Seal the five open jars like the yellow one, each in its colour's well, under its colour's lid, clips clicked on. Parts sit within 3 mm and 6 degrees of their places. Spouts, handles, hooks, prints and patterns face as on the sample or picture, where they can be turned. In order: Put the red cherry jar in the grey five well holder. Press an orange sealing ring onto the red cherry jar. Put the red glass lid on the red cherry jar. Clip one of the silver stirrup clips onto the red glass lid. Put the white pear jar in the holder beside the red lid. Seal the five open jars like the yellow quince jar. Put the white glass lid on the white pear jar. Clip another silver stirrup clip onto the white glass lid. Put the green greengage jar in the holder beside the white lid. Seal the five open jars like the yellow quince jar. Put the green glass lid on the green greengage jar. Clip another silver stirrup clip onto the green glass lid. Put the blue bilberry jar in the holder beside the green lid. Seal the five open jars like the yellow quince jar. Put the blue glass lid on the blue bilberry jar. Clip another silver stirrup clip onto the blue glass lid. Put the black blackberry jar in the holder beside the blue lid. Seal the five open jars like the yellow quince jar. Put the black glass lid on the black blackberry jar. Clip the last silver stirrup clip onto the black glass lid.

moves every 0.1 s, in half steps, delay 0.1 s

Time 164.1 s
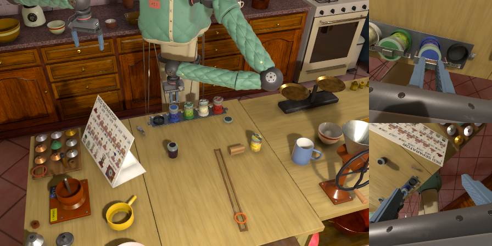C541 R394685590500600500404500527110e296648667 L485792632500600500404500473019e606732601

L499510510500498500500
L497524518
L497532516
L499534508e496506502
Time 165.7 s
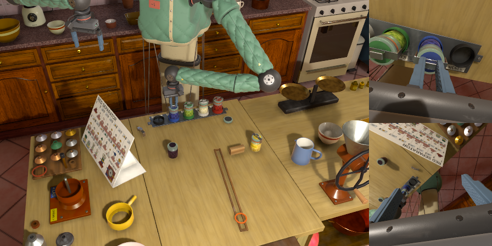C541 R394685590500600500404500527110e296648667 L484801635500600500404500472020e605736604

hold
hold
L500502502
L498508502
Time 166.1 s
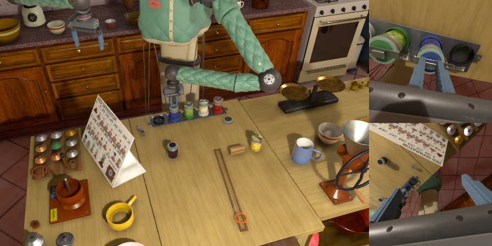C541 R394685590500600500404500527110e296648667 L484801635500600500404500472020e605735603

L498508502
L500502502
hold
L502498504500500500516
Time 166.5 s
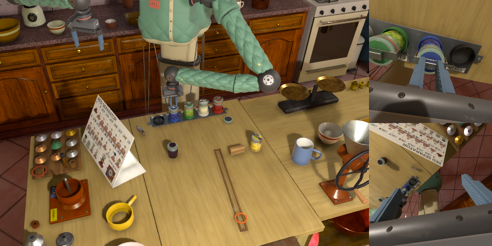C541 R394685590500600500404500527110e296648667 L483802635500600500404500472020e604736604

hold
hold
hold
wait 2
L502478498
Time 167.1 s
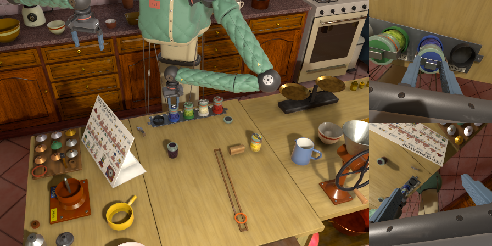C541 R394685590500600500404500527110e296648667 L483802635500600500404500472036e604736604

L501458488500504500500
L503448456500514500500
L504456420500526500540e511436457
L506478388500534500540e515426455
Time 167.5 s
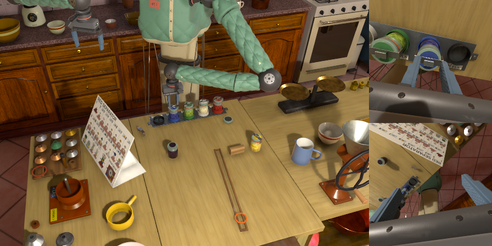C541 R394685590500600500404500527110e296648667 L484795629500600500402500478036e606728598

L505504374500540500540e513434463
L508516368500542500527e508444471
L508518364500544500500e502450470
L508520366500542500500e494458471
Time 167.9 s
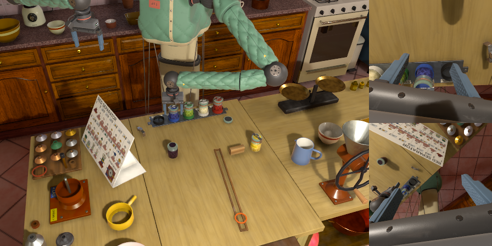C541 R394685590500600500404500527110e296648667 L485796602500600500400500507077e608716592

L506520366498542502500e488466473
L505518374498540502500e486472475
L506516390498536500500e478480474
L504510418500526500500
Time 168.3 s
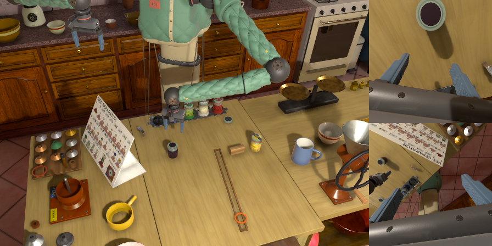C541 R394685590500600500404500527110e296648667 L486800574500600500407500536077e606709587

L502504448500518500500
L502500476
L500498494
hold
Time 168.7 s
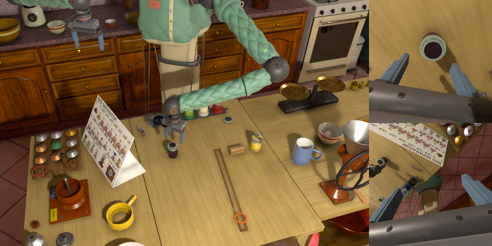C541 R394685590500600500404500527110e296648667 L486802564500600501411500546077e605708586

hold
hold
hold
L500498502
hold
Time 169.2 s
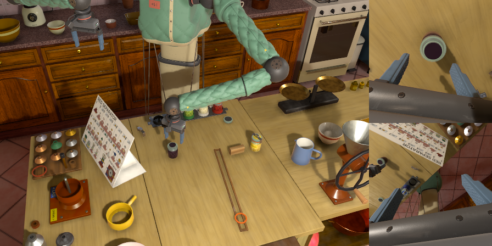C541 R394685590500600500404500527110e296648667 L486802564500600500411500546077e605708586

hold
hold
L498500498500492500500
L496506494500480500500
L493512489500468500500
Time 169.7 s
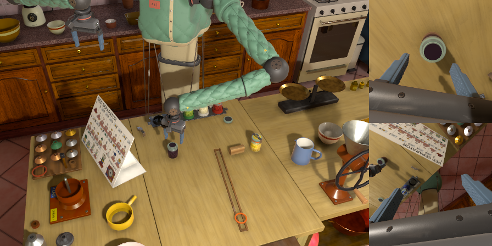C541 R394685590500600500404500527110e296648667 L485802563500600500408500540077e604709586

L491518487498462500500
L495540492498470500500
L498558496500482500500e476530500
L500556500
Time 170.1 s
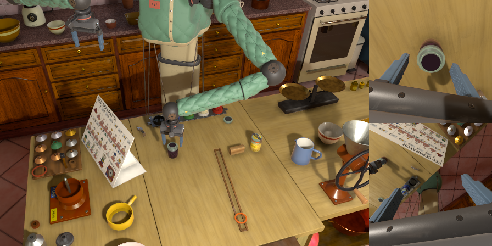C541 R394685590500600500404500527110e296648667 L484811561500600500402500520077e601715587

L500538500500498500460
L502520502498500500460
L500504504498500502460
L500498504500500502460
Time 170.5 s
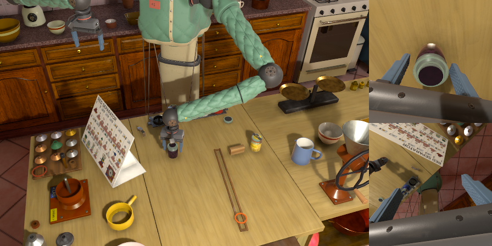C541 R394685590500600500404500527110e296648667 L484816561500600500402500519062e600717587

L502496502500500500460
L502496502500500500490
L500494502500500500490
L497482510500498500490
L492468523500496500500
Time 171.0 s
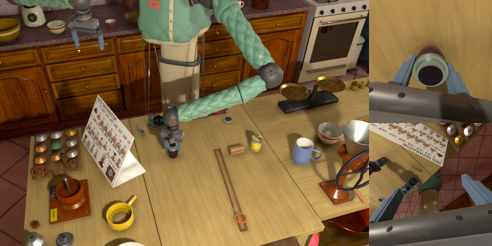C541 R394685590500600500404500527110e296648667 L484816561500600500402500519053e600717587

L484462553500492500500
L474462582500486500500e488510499
L466466606500482500500e480520501
L461470619500480500500e474530502
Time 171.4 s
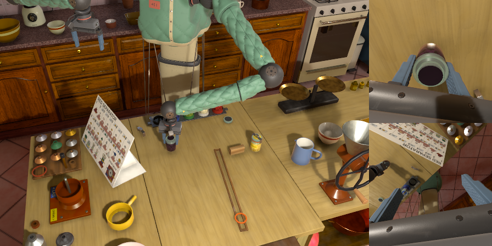C541 R394685590500600500404500527110e296648667 L481810571500600500401500513053e600718588

L459474625500478500500e467540506
L459476621500478500500e462544505
L459476621500478500500e457548507
L461476621500480500500e453552509
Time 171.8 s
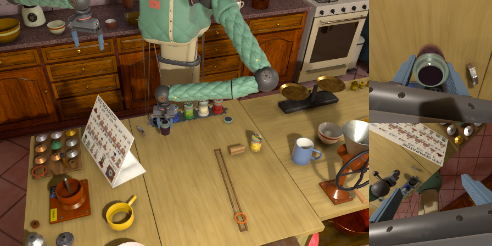C541 R394685590500600500404500527110e296648667 L471804599500600500400500495053e593728590

L466486610502482500500e453552513
L471498598502484500500e455550515
L481512565500488500500e467538514
L489520537e481526511
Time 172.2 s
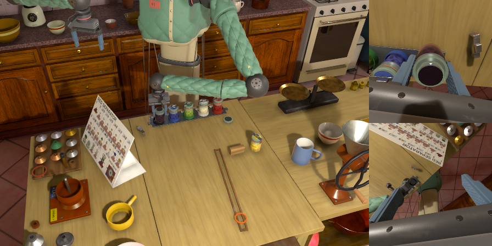C541 R394685590500600500404500527110e296648667 L464802621500600500402500483053e585738593

L499516514500498500500e492510505
hold
hold
hold
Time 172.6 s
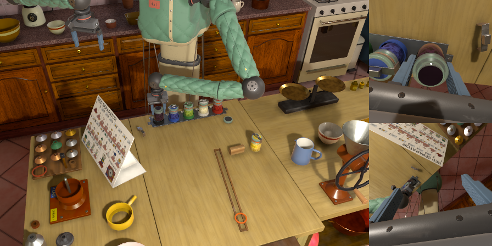C541 R394685590500600500404500527110e297648667 L463806624500600500402500481053e584740594

hold
hold
hold
hold
L504496500
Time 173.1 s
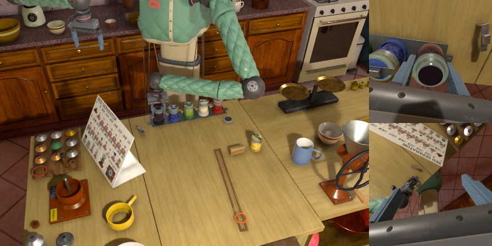C541 R394685590500600500404500527110e296648667 L463805624500600500402500481053e584739594

hold
hold
hold
L499504516
L494512530
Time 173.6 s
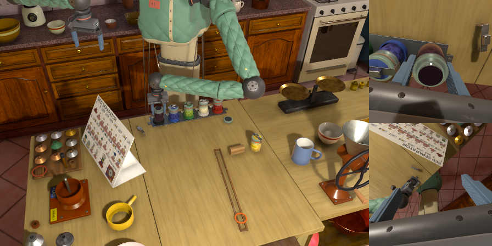C541 R394685590500600500404500527110e296648667 L463805624500600500402500481053e584739594

L496524530
L499532520500502500500
L501534510
L502526504
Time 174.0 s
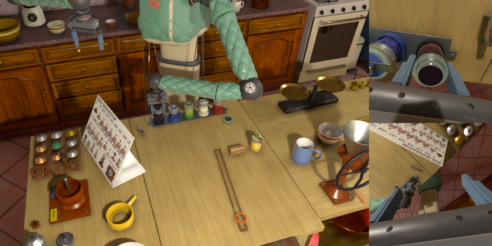C541 R394685590500600500404500527110e296648667 L462812629501600500402501482053e582744597

L502516502
L502504500500500502509e498496494
L502498500
L502498500500500500517
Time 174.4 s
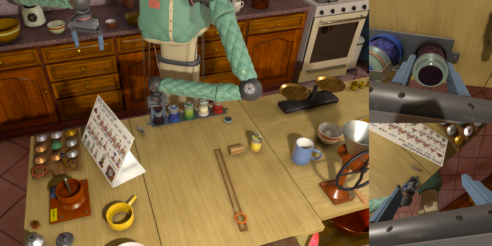C541 R394685590500600500404500527110e297648667 L461815629500600500402500482053e582744597

hold
hold
L504498502
hold
hold
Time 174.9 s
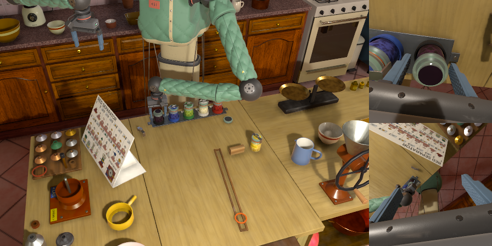C541 R394685590500600500404500527110e297648667 L462815629500600500402500482070e582744597

hold
L502480502
L502458500
L504428494e502474478
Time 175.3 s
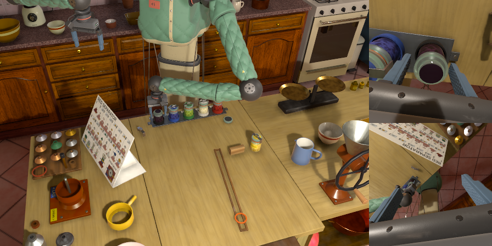C541 R394685590500600500404500527110e297648667 L462812629500600500402500482070e582744597

L511412485e510462473
L531416456e534444472
L550440425e560434478
L564472400e575432490
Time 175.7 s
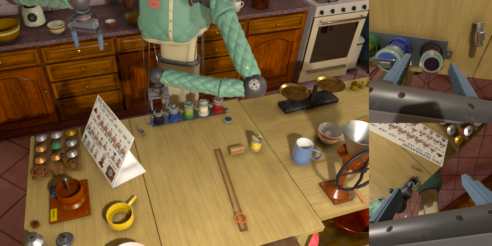C541 R394685590500600500404500527110e297648667 L467795619500600500402500482070e590733592

L568500393e576438500
L570512389e572442505
L570514389500502500500e564448509
L568512391e556452508
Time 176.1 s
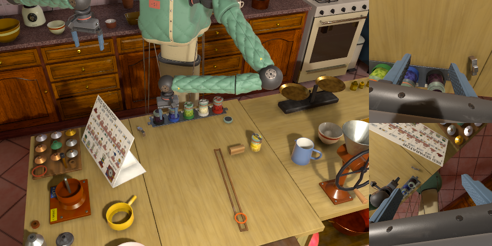C541 R394685590500600500404500527110e296648667 L481797596500600500402500482070e605721593

L568514393e548456508
L566512393e538462507
L568512391e532466506
L568512393e524470504
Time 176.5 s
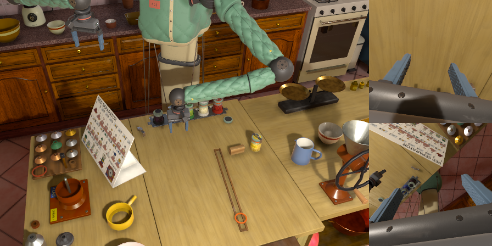C541 R394685590500600500404500527110e296648667 L493800576500600500402500483070e613714595

L568514391e518474501
L568514391
L566512393498502500500
L566510391
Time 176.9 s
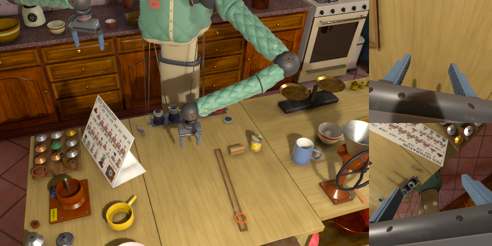C541 R395685590500600500404500527110e296648667 L510804550500600500401500483070e620707597

L566510393
L566512393e487494485
L566512393e481496481
L566512391e476500478
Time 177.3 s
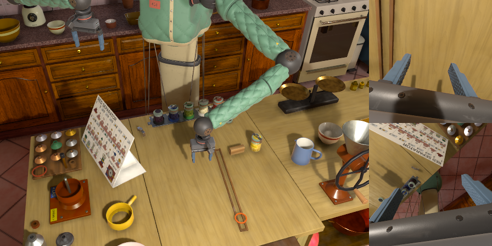C541 R395685590500600500404500527110e296648667 L524807526500600500401500484070e620704595

L564512394
L564510394500502500500
L566510393
L566510391
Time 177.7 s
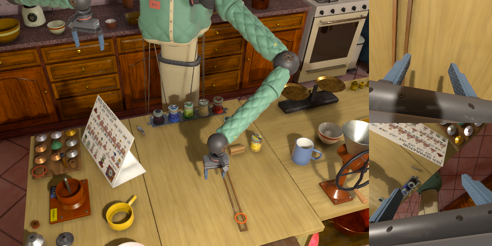C541 R395685590500600500404500527110e296648667 L538810503499600501401500484070e615705592

L564510394e439514461
L566510391e429514459
L564510394e417520454
L559510402e407524453
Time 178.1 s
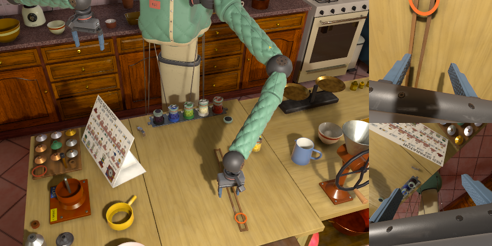C541 R395685590500600500404500527110e296648667 L552813480499600501401499484070e604707585

L550508415498502498500
L536504441
L523502464
L513498483
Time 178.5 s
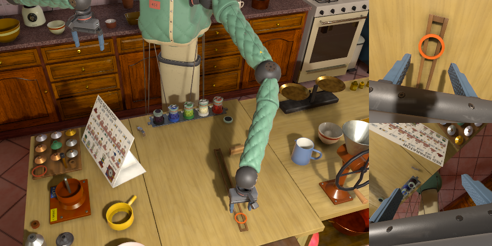C541 R395685590500600500404500527110e296648667 L561815466499600501401500485070e593709579

hold
hold
hold
L496516498498498500500
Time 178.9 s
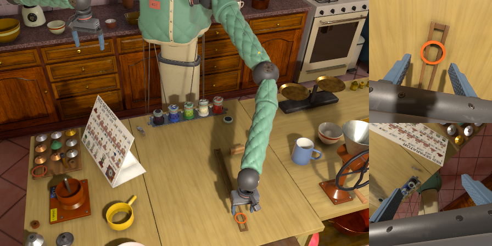C541 R395684590500600500404500527110e296648667 L561815465500600500401500485070e592710579

L495536492
L494544494
L496540498
L498520502
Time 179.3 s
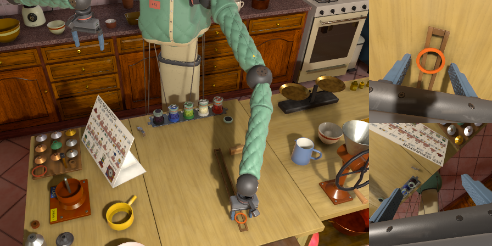C541 R394685590500600500404500527110e296648667 L561824463500600500401500485070e583715577

L500502504500498500471
hold
hold
hold
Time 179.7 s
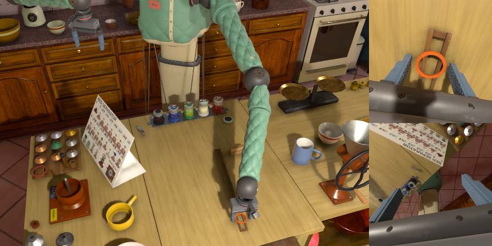C541 R395685590500600500404500527110e296648667 L561825463499600500401500484056e582715577

L498496504
hold
hold
hold
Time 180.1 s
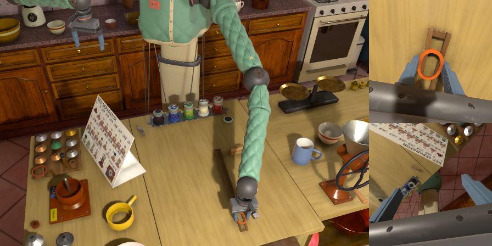C541 R395685590500600500404500527110e296648667 L561825463500600500401500484042e582715577

hold
hold
hold
hold
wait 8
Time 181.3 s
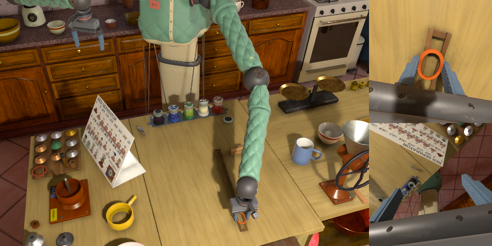C541 R395685590500600500404500527110e296648667 L561825463500600500401500484041e582715577

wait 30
L498492506
L493480512
L486468523
L472462548e541482511
L458464575e559480520
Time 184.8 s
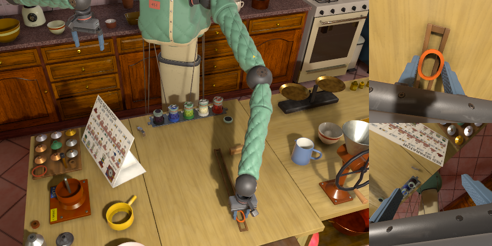C541 R395685590500600500404500527110e296648667 L559822466500600500401500484041e591712580

L445468598500498500500e562484527
L436474608
L431478613500498500500
L432480611500496500500
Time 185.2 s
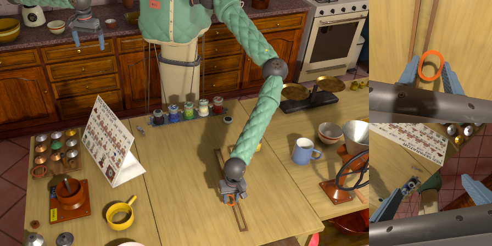C541 R395684590500600500404500527110e296648668 L547816486500600499401500483041e608708587

L429480613
L430480611e519496513
L429478613502498500500e513496509
L431478613502496500500e509502509
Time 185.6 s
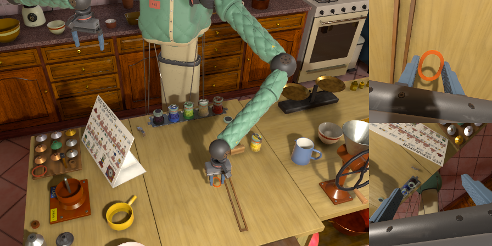C541 R395685590500600500404500527110e296648667 L533812509500600499402500481041e616705593

L431480613e505508508
L431480615e502510506
L431480615502498500500e496512502
L431480615e490516499
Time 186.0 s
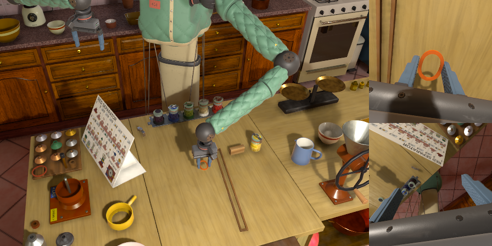C541 R395685590500600500404500527110e296648667 L519808532500600499402500479041e619706595

L432478611500498500500e486518497
L432478609500496500500e482520495
L431480613e477524492
L433480613e473526492
